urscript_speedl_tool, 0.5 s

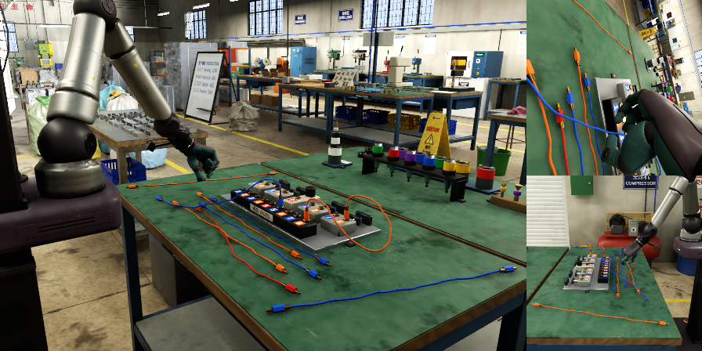R -178 396 1338, 38 91 -12, 31 0 95, 9, tips 18 29 106, 18 64 108, 7 43 75, -10 40 66, -21 39 60. Base. Camera 510, 0 27 96, 100 0 0

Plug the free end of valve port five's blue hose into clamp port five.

speedl(in_tool([0.135, 0.023, -0.029, 0.07, 0.57, 0.39]), a=5)
rq_move(231)
set_thumb([0.000, 0.000, 0.000])
set_index([0.000, 0.000, 0.000])
set_middle([0.000, 0.000, 0.000])
set_ring([0.000, 0.000, 0.000])
set_little([0.000, 0.000, 0.000])
set_base([0.000, 0.000, 0.000])
